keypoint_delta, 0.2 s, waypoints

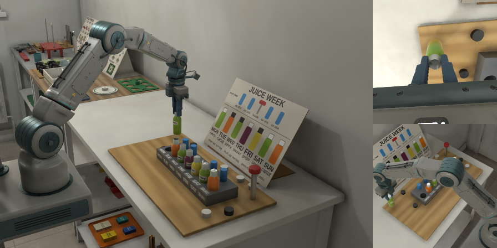R -34 607 1583, 1 100 0, 50 0 -86, 21. Base. Camera 1576, 0 38 92, 100 -1 0

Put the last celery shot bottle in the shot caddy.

R495479455511500483490500519 B500500500
